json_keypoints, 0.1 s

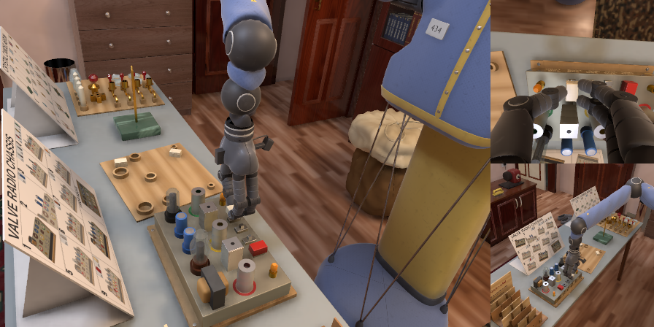R 765 33 97, 0 4 -100, 0 100 4, 15, tips 0 -20 176, 15 18 178, -15 18 178. Base. Camera 1089 616 651, -42 -72 -55, -89 46 8
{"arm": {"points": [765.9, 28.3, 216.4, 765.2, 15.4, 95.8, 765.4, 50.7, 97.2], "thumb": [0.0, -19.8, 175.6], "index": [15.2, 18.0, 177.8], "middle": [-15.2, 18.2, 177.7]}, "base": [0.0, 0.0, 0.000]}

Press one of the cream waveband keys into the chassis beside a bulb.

{"arm": {"points": [765.8, 29.0, 213.1, 765.2, 23.4, 92.8, 765.3, 44.1, 93.6], "thumb": [0.0, 8.4, 162.5], "index": [15.2, -6.9, 166.8], "middle": [-15.2, -5.6, 167.0]}}
